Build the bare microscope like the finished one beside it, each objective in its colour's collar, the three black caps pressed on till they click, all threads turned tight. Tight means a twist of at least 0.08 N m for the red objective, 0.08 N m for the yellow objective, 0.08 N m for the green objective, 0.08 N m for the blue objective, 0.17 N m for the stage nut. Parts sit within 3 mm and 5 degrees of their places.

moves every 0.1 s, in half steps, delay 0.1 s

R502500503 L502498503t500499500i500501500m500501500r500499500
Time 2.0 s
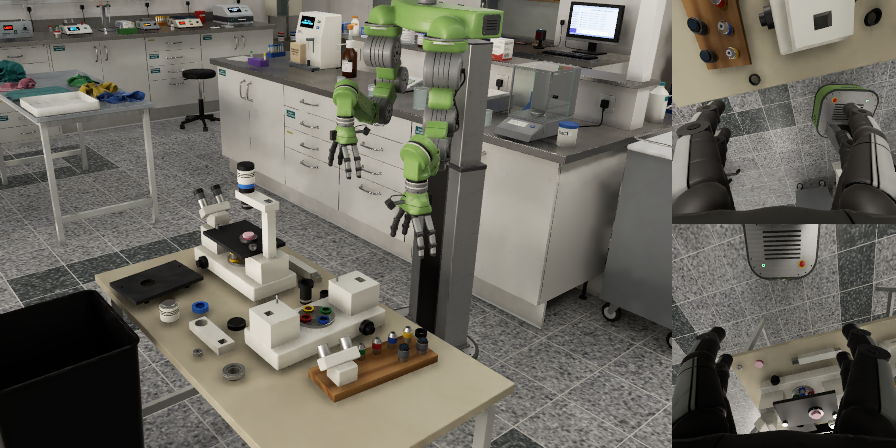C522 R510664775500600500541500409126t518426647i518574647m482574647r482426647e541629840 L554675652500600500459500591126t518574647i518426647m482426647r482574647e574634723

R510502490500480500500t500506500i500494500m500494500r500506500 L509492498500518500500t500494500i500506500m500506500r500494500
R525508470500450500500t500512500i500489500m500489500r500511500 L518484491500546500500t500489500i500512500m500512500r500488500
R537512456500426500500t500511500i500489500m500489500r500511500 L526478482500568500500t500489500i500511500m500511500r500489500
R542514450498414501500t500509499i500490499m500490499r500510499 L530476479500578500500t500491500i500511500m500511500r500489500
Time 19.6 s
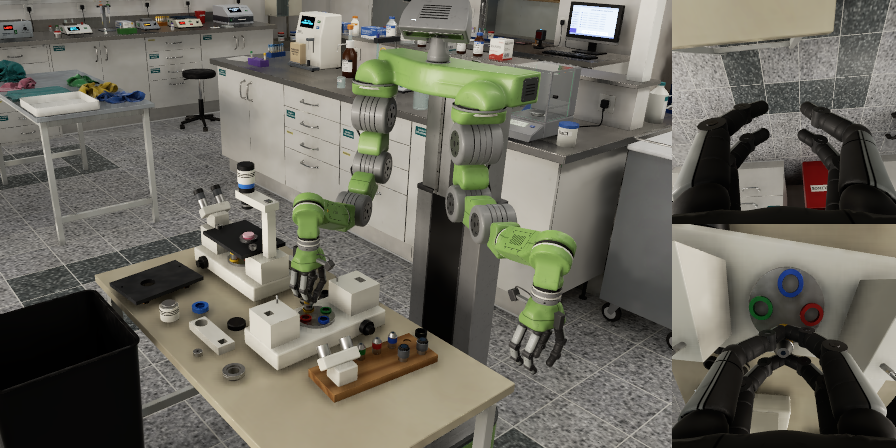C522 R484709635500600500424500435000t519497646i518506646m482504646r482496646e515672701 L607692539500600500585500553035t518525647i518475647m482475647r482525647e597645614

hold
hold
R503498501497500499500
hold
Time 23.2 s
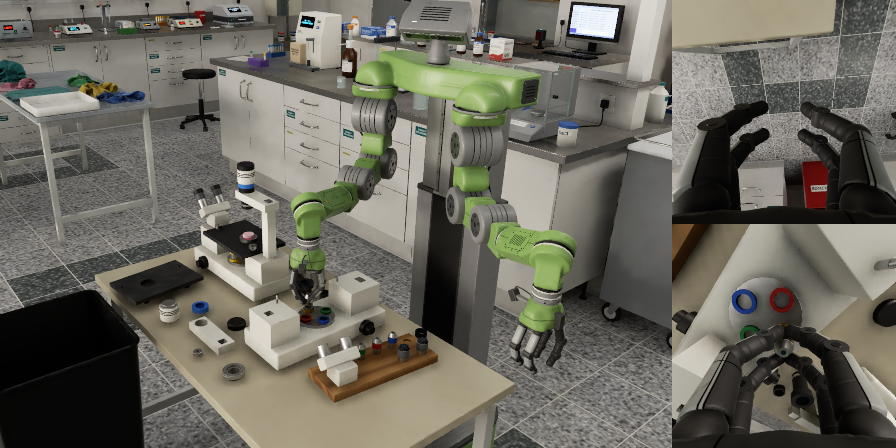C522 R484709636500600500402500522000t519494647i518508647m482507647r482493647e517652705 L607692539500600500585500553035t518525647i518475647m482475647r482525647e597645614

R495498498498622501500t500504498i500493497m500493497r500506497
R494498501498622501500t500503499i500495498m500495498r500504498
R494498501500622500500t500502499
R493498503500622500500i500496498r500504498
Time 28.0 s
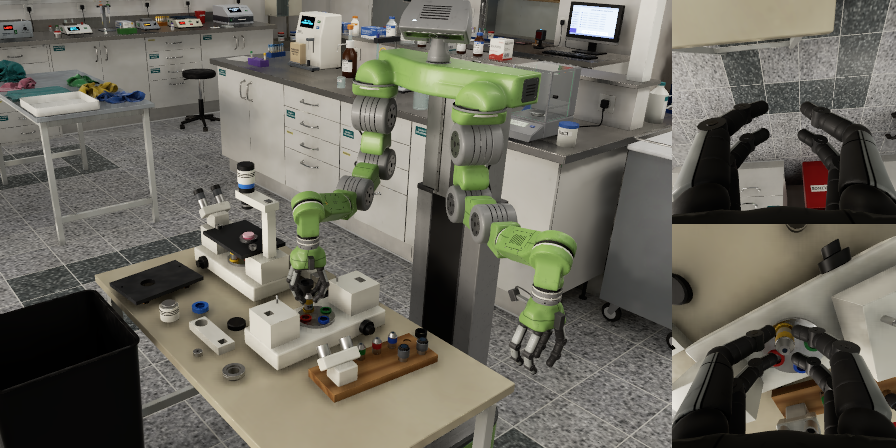C522 R483708636500600500598500522017t519483647i518516647m482516646r482484647e516659704 L607692539500600500585500553035t518525647i518475647m482475647r482525647e597645614

R501500502498378501500
R499498503500378500500
R501498502500380500500
R501498502500380500500
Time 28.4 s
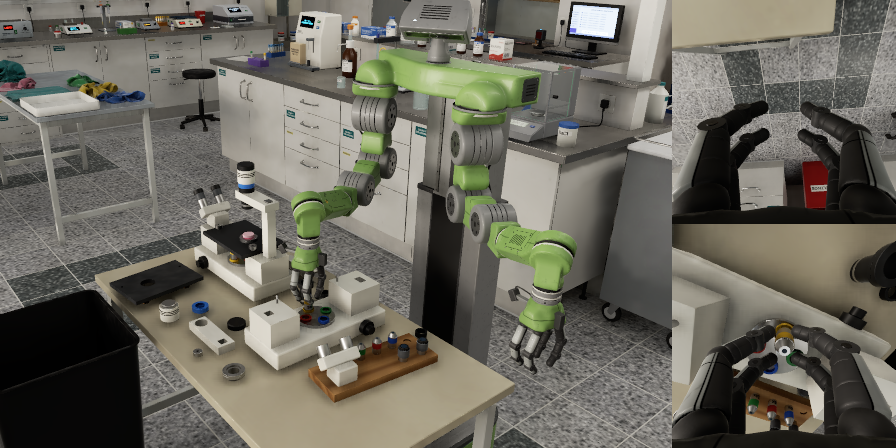C522 R484709636500600500537500593017t519483647i518516647m482516646r482484647e517656705 L607692539500600500585500553035t518525647i518475647m482475647r482525647e597645614

R501498502500378500500e500492500
R501498502500378500500t500503500i500497500m500498500r500503500e499500498
R499498503500380500500t500505500i500495500m500496500r500505500
R499498503500380500500t500505500i500495500m500496500r500505500e500500500 Le499498498
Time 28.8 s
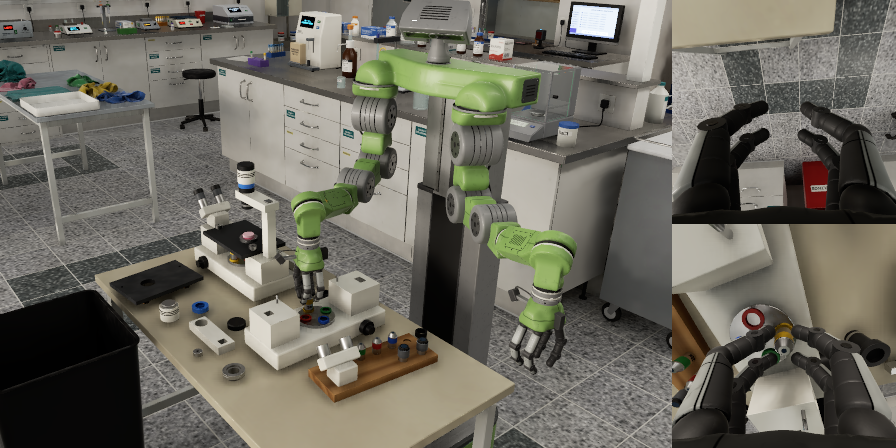C522 R484709636500600500454500589016t519484647i518516647m482516646r482484647e517654705 L607692539500600500585500553035t518525647i518475647m482475647r482525647e597645614

R499502503499380498500t500505500i500495500m500496500r500505500
R502506504499386498500t500505500i500495500m500496500r500505500
R501502502498426501500t500505500i500494500m500496500r500505500
R501500502498478501500t500505500i500494500m500495500r500505500
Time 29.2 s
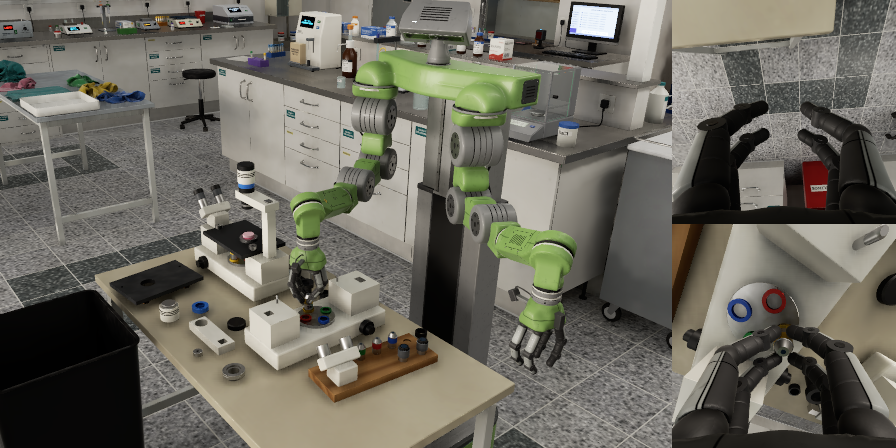C522 R483709636500600500403500525003t519491647i518510647m482511646r482490647e517652705 L607692539500600500585500553035t518525647i518475647m482475647r482525647e597645614

R498498501500542500500m500495500r500504500
R497500499500592500500t500501499i500498499m500498500r500501499
R495500498500616500500t500506498i500492497m500495498r500507497
R495498498500622500500m500494497e495510494
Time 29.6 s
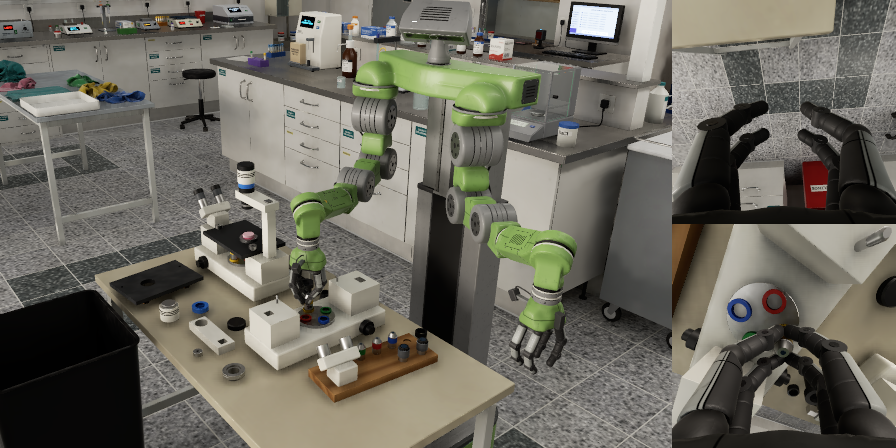C522 R483709636500600500409500542000t519494647i518507648m482508647r482494647e517654705 L607692539500600500585500553035t518525647i518475647m482475647r482525647e597645614

R494498501500622500500i500492497
R493498503498624501500
R494498505499624503500
R494498507501622502500
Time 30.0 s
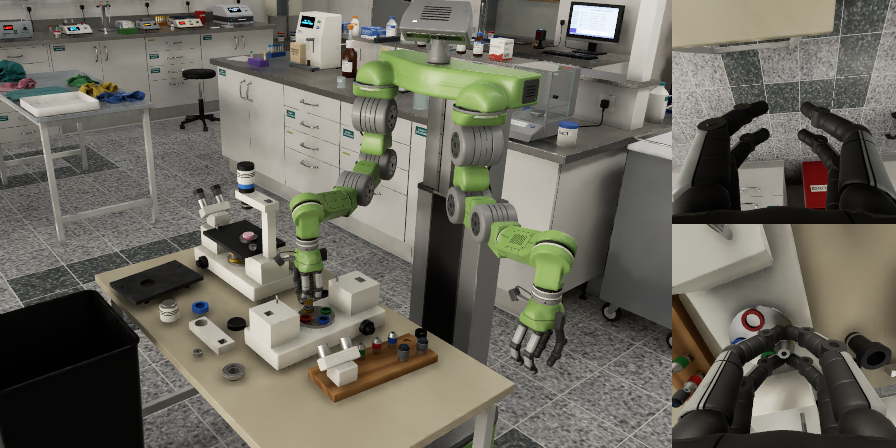C522 R483709636501600500473500596000t519495647i518507648m482508647r482495647e516657704 L608692539500600500585500553035t518525647i518475647m482475647r482525647e597645614

R494498507500622500500t500504498r500506498
R496498506500624500500i500493497
R497498508501624502500
R500498509501622502500
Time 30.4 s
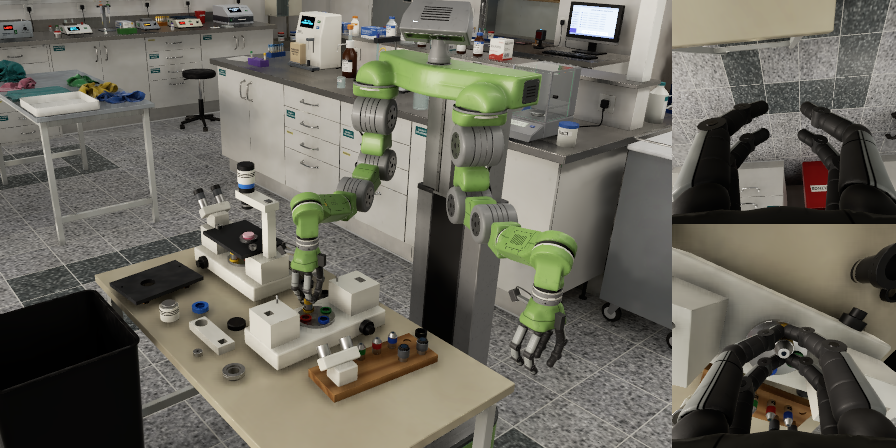C522 R483709636501600500556500583000t519494647i518507648m482508647r482495647e516661705 L608692539500600500585500553035t518525647i518475647m482475647r482525647e597645614

R500498509500622500500
R501498508500624500500t500504498
R501498508500624500500t500503498i500494497
R503498507500622500500
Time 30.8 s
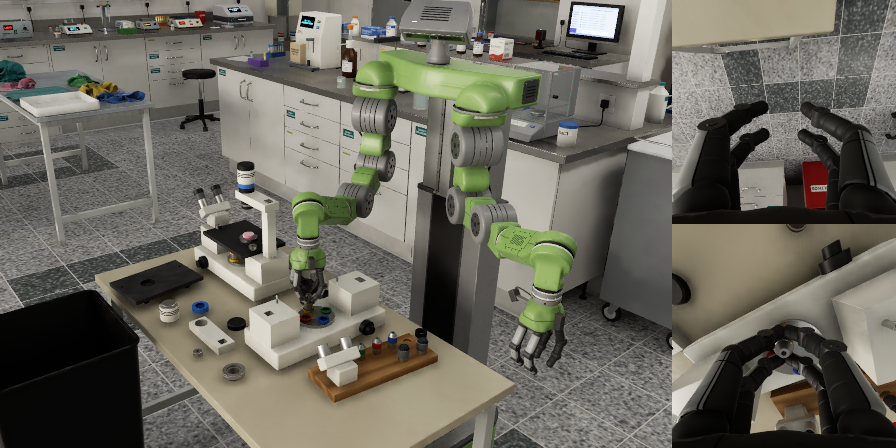C522 R484709636500600500599500512000t519494647i518506648m482508647r482494647e516666704 L607692539500600500585500553035t518525647i518475647m482475647r482525647e597645615

R505498506500622500500
R506498504502624499500
R507500501502624499500e499506494
R507498501500622500500e500498496
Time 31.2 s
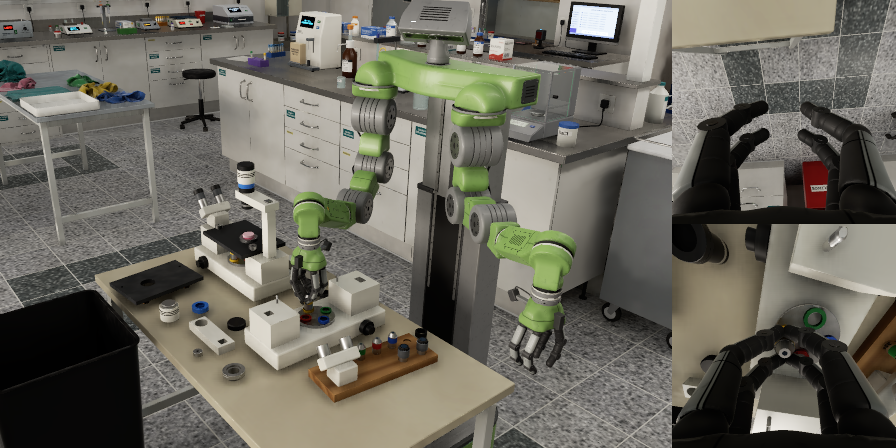C522 R484709636500600500574500432000t519494647i518506647m482508647r482495647e516670703 L607692539500600500585500553035t518525647i518475647m482475647r482525647e597645615

R506498499499622498500t500503498e501496497
R506500499499622498500i500495498
R504498498500622500500e497504493
R503498497500622500500e498498495 Le500508496
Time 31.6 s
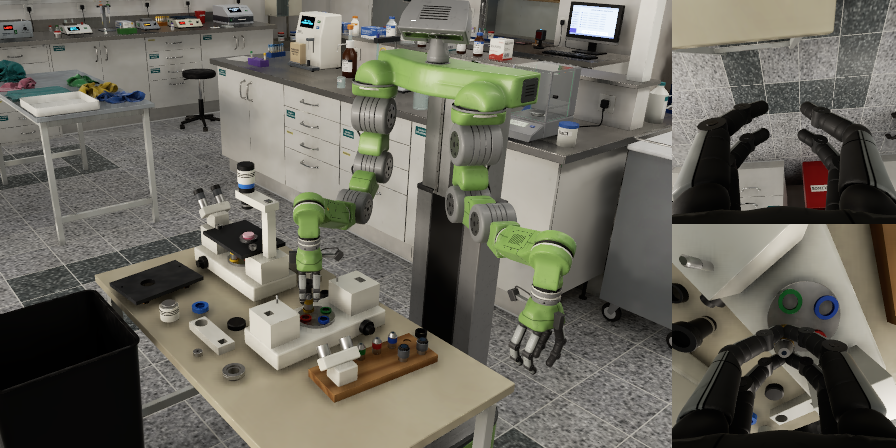C522 R484709636500600500496500400000t519493647i518506647m482508647r482495647e516670702 L607692539500600500585500553035t518525647i518475647m482475647r482525647e597644615

R503498497500622500500i500496497
R503498497497624499500
R501498497497622499500t500503498i500496498m500494498
R501498497499614498500
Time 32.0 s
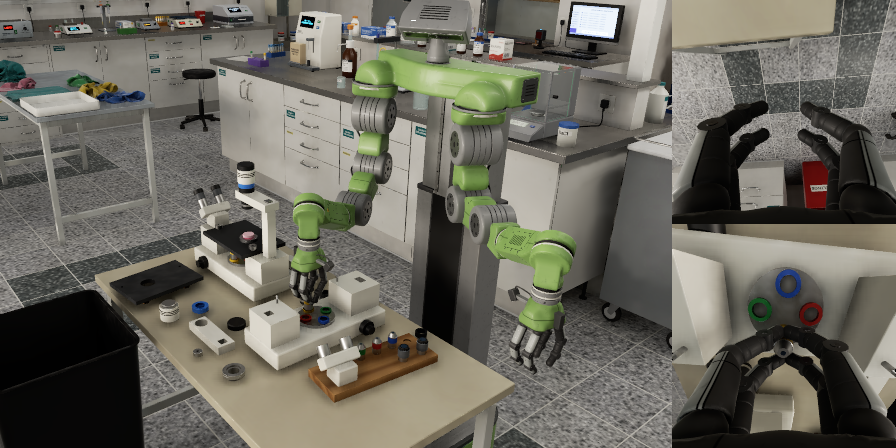C522 R484709635500600500421500438000t519494646i518506646m482508647r482495647e515671701 L607692539500600500585500553035t518525647i518475647m482475647r482525647e597645614

R501498497500574500500
hold
Rt500502499
hold
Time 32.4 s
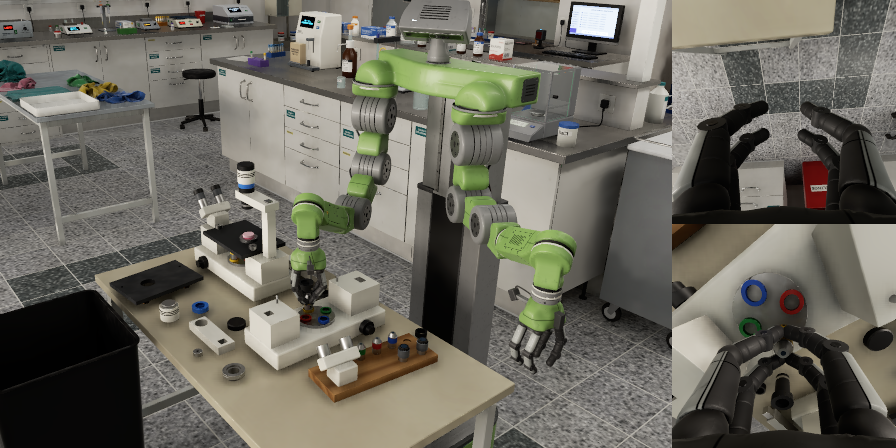C522 R484709635500600500401500488000t519494646i518506646m482508647r482495647e515674700 L607692539500600500585500553035t518525647i518475647m482475647r482525647e597645614

R501496497499492498500m500495498
R501494502499452498500t500499499i500501499m500498498r500501498
R500492504498408501500t500492500i500508500m500504499r500494499
R500494504498384501500t500488501i500513501m500509500r500490500
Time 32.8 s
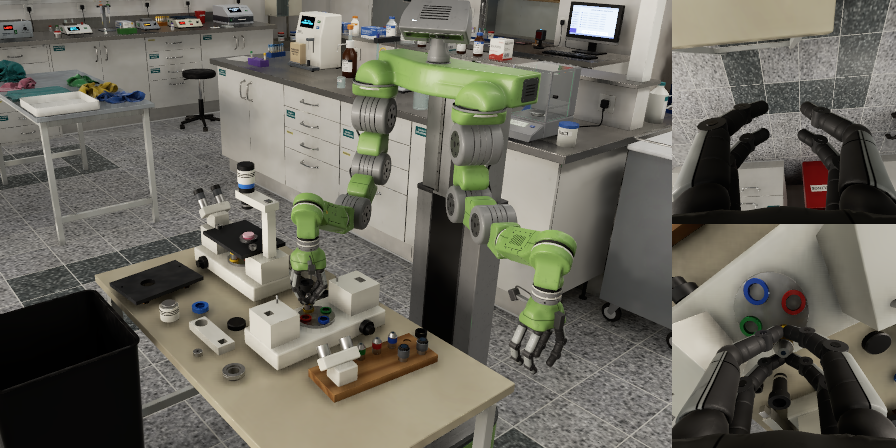C522 R484709635501600500403501476000t519493646i518506646m482507647r482494647e515673700 L607692539500600500585500553035t518525647i518475647m482475647r482525647e597645614

R500496504500378500500i500511501r500490500
R500498504500378500500t500496500
R500500504500378500500i500501500r500498500
R501498502500378500500
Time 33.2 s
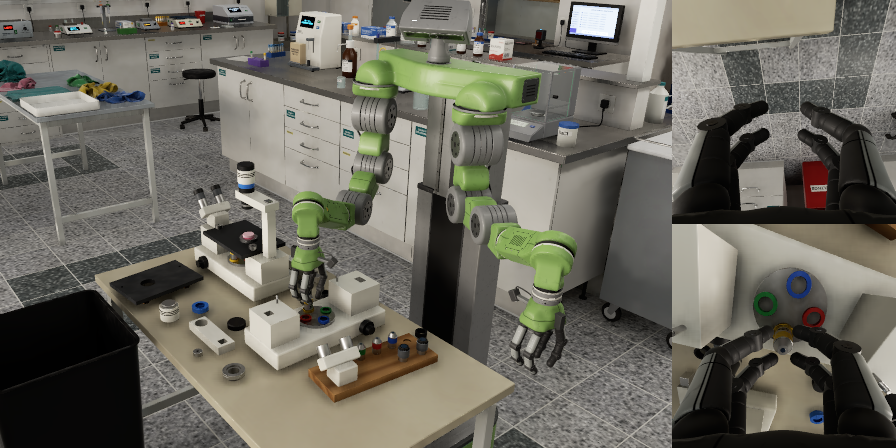C522 R484709636500600500454500411020t519481647i518518647m482516646r482484647e515670702 L608692539500600500585500553035t518525647i518475647m482475647r482525647e597645614

R501498502500378500500t500501500
R501498502500378500500i500499500
R502500504500378500500
R502500504500378500500
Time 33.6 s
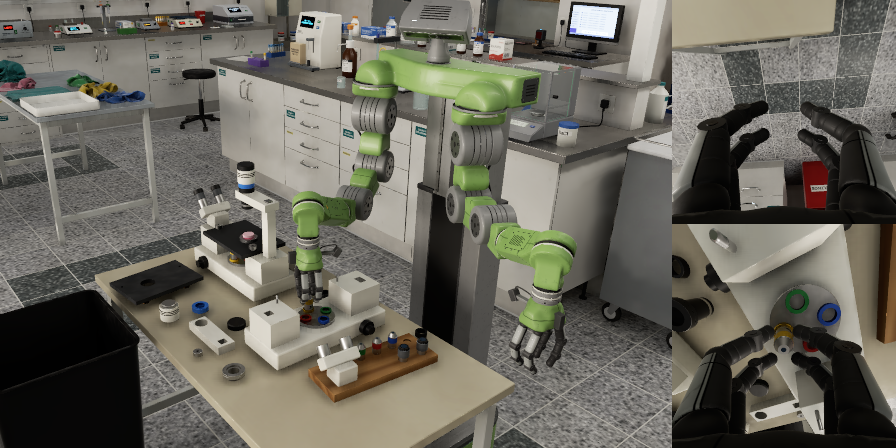C522 R483709636500600500537500407019t519483646i518518647m482516647r482484647e516666703 L607692539500600500585500553035t518525647i518475647m482475647r482525647e597645614

R501500502500378500500t500501501i500499500
R499498503500378500500
R499498503500378500500
R499498503500380500500
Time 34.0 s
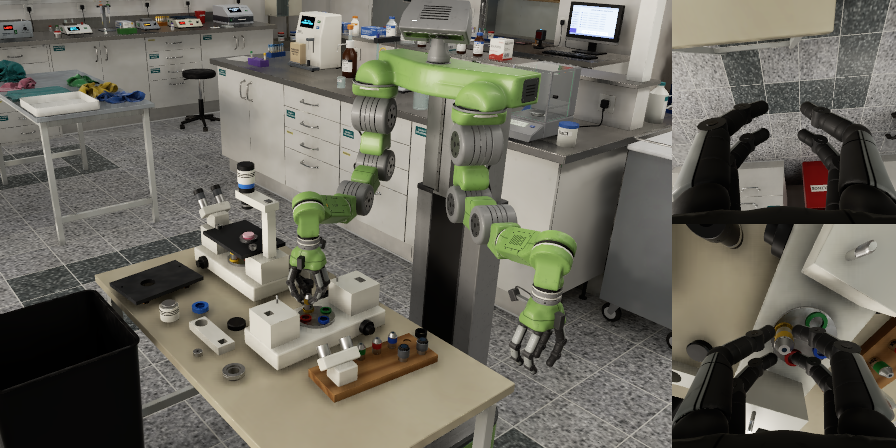C522 R484709636500600500595500468017t519483647i518517647m482516647r482484647e516663704 L607692539500600500585500553035t518525647i518475647m482475647r482525647e597645614

R501498502500380500500
R501498502500378500500
R501498502500378500500t500504500i500497500m500497500r500503500
R502500504500378500500t500506500i500495500m500495500r500505500
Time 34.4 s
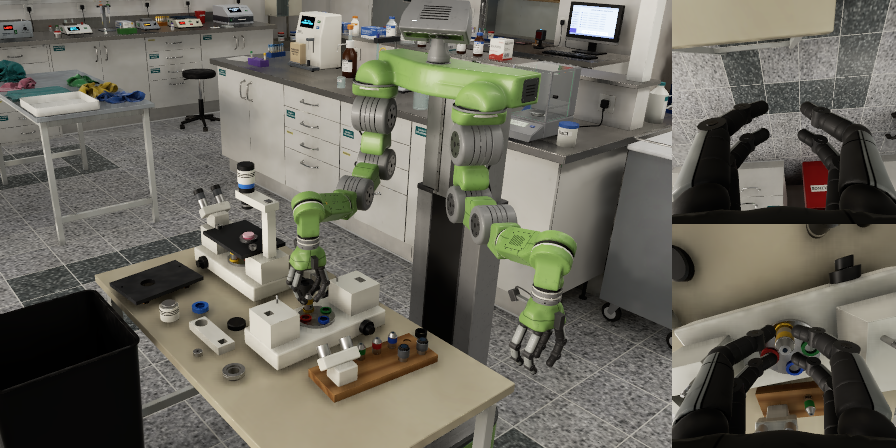C522 R483709636500600500586500551017t519484647i518517647m482516647r482484647e516659704 L607692539500600500585500553035t518525647i518475647m482475647r482525647e597645614

R502500504499378498500t500506500i500495500m500495500r500505500
R499500503497378499500t500506500i500494500m500495500r500505500
R499502503498388501500t500506500i500494500m500495500r500505500
R501504502500426500500t500505500i500494500m500495500r500505500
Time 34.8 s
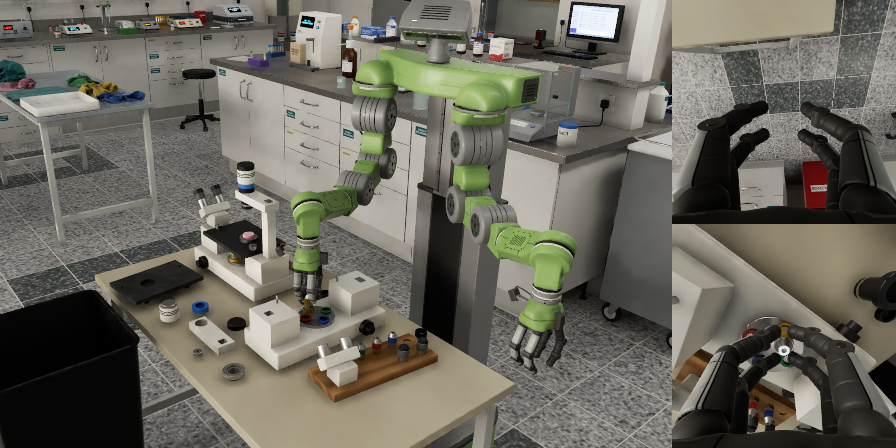C522 R484709636500600500527500596006t519490647i518512647m482512647r482488647e517655705 L607692539500600500585500553035t518525647i518475647m482475647r482525647e597645614

R501502502500478500500i500495500m500495500r500505500
R496498502500544500500t500505498i500493497m500494498r500506498e500488500 Le499502498
R495498504500594500500t500515492i500479489m500480490r500520490
R494498507500618500500t500522487i500470481m500471482r500528482
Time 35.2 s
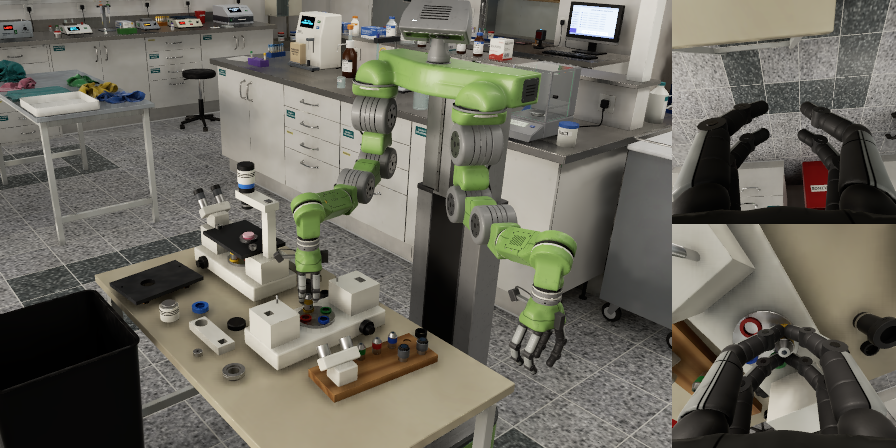C522 R483709636500600500496500600000t519494648i518507647m482507647r482493647e517654705 L607692539500600500585500553035t518525647i518475647m482475647r482525647e597646614

R494498507498624501500t499529480i500460470m500461471r500538471
R494498507501624502500t499530479i500459468m500460469r500539469
R497498508501624502500t500529480r500538470
R500498509500624500500
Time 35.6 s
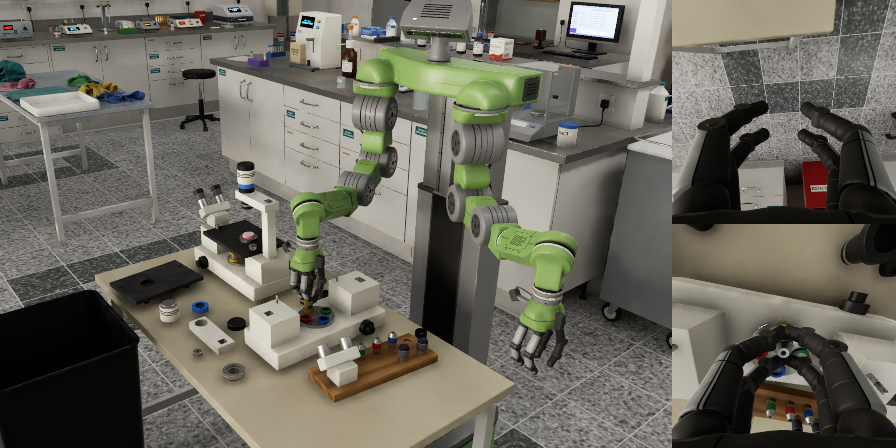C522 R484709636500600500572500569000t518497646i518506646m482505646r482496646e517657705 L608692539500600500585500553035t518525647i518475647m482475647r482525647e597646614

R501498508500626500500
R501498508500624500500
R503498507500624500500
R505498506500624500500e499516494
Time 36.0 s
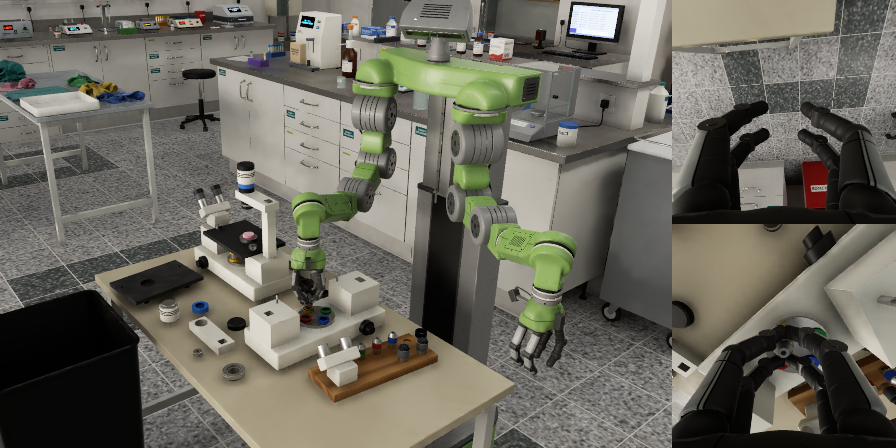C522 R484709636500600500599500490000t519497646i518506646m482505646r482496646e517662705 L607692539500600500585500553035t518525647i518475647m482475647r482525647e597646614

R504498505500624500500e499512494
R506498504500624500500
R508498503500624500500t499523485i500466476m500467477r500531478
R507498501499626498500t499517490i500474485m500476485r500522486
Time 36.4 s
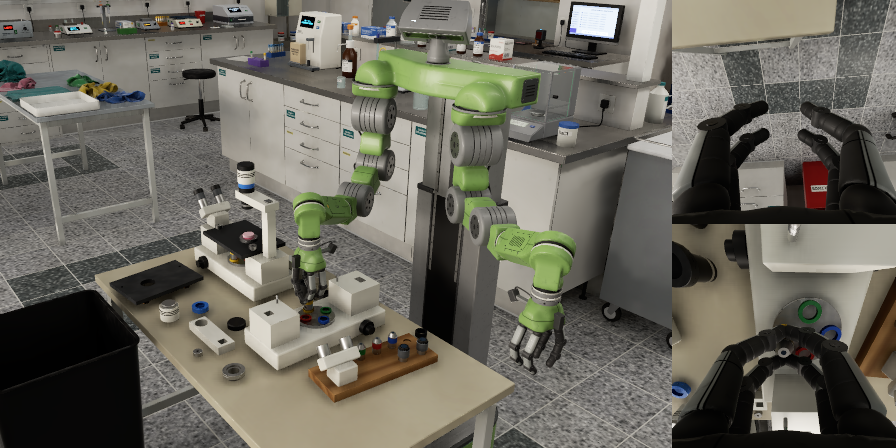C522 R484709636499600500556500417000t519497646i518506646m482506646r482496645e517665704 L607692539500600500585500553035t518525647i518475647m482475647r482525647e597646614

R507500501499626498500t500510494i500484491m500485491r500513492
R507500501501624497500i500483491m500484491r500514492
R505500498499624498500t500522486i500468478m500469479r500528480
R505500498499624498500t500529480i500460469m500460470r500536472
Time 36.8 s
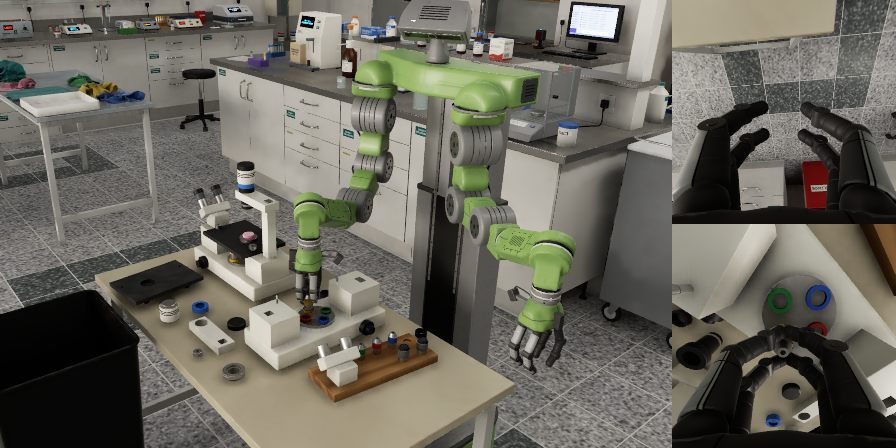C522 R484709635499600500473500404000t519495646i518506646m482507646r482497645e516669703 L607692539500600500585500553035t518525647i518475647m482475647r482525647e597646614

R505498496499624498500
R503498497499626498500
R504498498499618498500
R508498499499576498500t499529481i500460470m500459470
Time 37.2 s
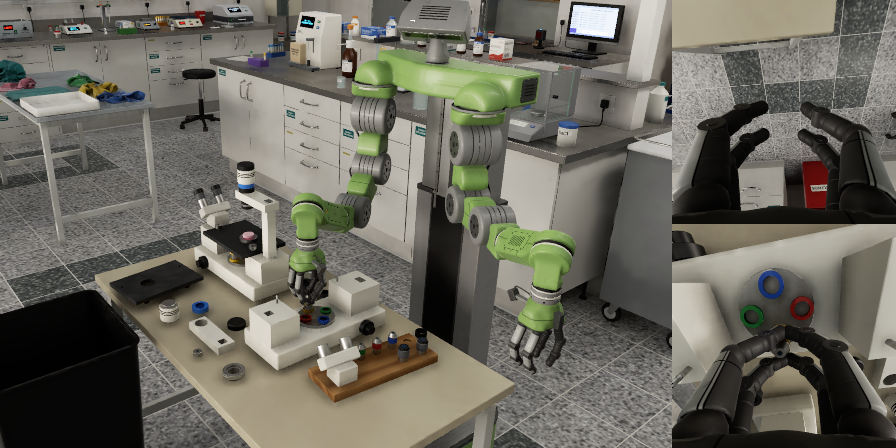C522 R483709635499600500409499459000t519496645i518506646m482508646r482499644e515673700 L607692539500600500585500553035t518525647i518475647m482475647r482525647e597646614

Rr500533474
Rt500523486i500467477m500464476r500524483
Rt500516490i500475485m500472483r500515490
Rt500512492i500480488m500477487r500510493
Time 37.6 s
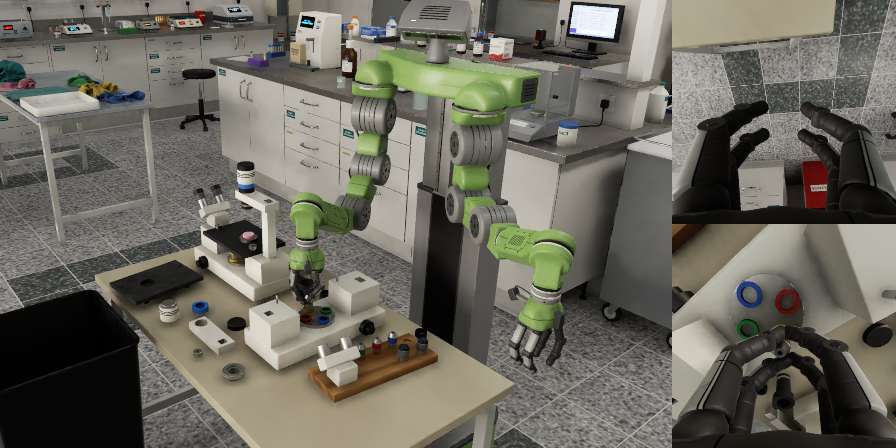C522 R483709635500600500400500491000t519496646i518506646m482510647r482502642e514674700 L607692540500600500585500553035t518525647i518475647m482475647r482525647e597646614

Rt500505495i500488493m500484491r500502497
R508498494t500494499i500503499m500498497r500488502
Rt500486501i500514502m500509500r500479505
Rt500486501i500515502m500510501r500476506
Rt500491501i500511502r500474508
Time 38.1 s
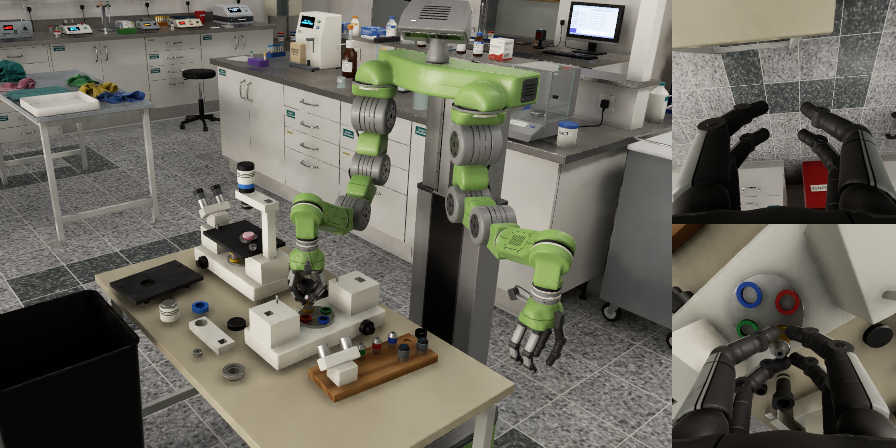C522 R483709635500600500400500491011t519485646i518513646m482515646r482500639e514674700 L607692540500600500585500553035t518525647i518475647m482475647r482525647e597646614

Rt500498500i500504500m500503500r500472509
Rm500499500r500471510
Rt500502501i500499500r500470510
R511502495499502498500r500468510
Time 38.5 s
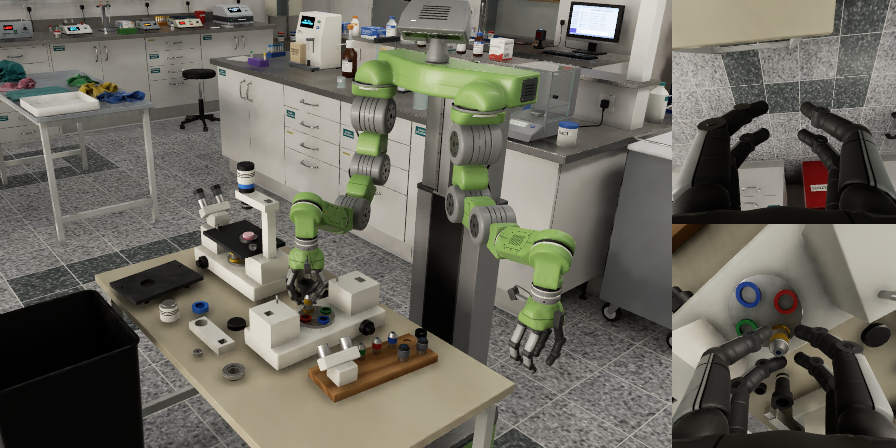C522 R482709635499600500400499491023t519481646i518519647m482520647r482495641e514674700 L607692540500600500585500553035t518525647i518475647m482475647r482525647e597646614

Ri500498500m500499500r500467509
Rt500501500m500499500r500465509
R513502494r500463509
R515480495m500499500r500462509
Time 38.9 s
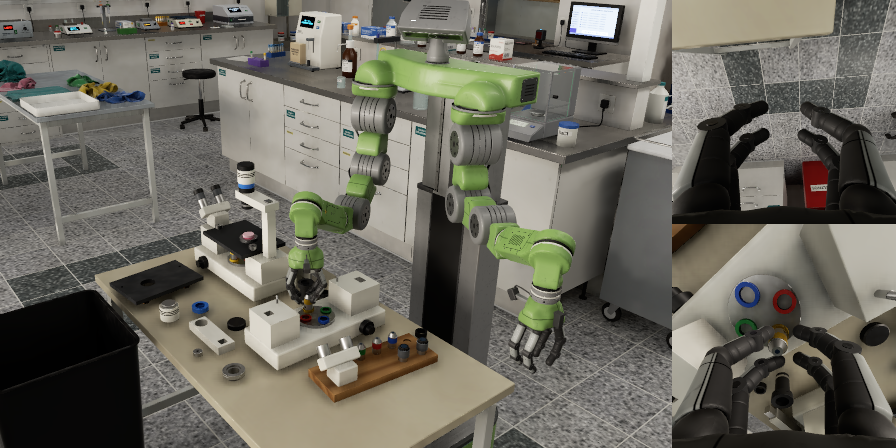C522 R482708635499600500400499492019t519482647i518518647m482518647r482493643e514673699 L607692540500600500585500553035t518525647i518475647m482475647r482525647e597646614

R515458495499494498500r500461508
R511448495498466501500t500501500i500499500m500499500r500493501
R514452496500436500500r500519497
R518460496499416498500r500523496
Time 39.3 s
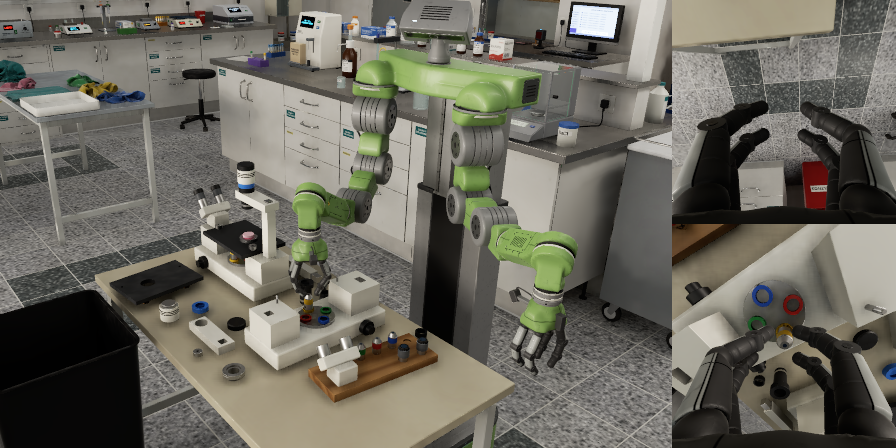C522 R485701633500600500403500476018t519483647i518517647m482517647r482462651e515667699 L608693539500600500585500553035t518525647i518475647m482475647r482525647e597646614

R524462494499410498500r500516496
R530468489500406500500
R535472484500406500500
R538480483500406500500
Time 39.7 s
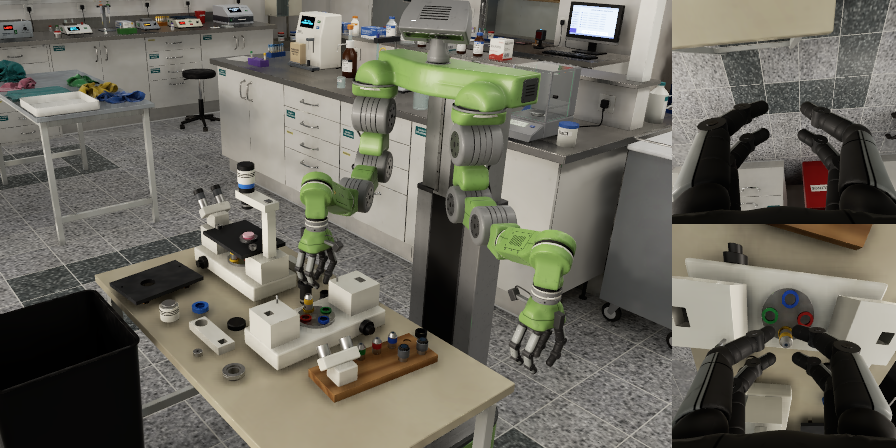C522 R490694631500600500437500422017t519483647i518517647m482517647r482482647e516659699 L607692539500600500585500553035t518525647i518475647m482475647r482525647e597646614

R541484484500408500500r500501500
R541490484500408500500
R541494484500406500500
R543500483499406498500
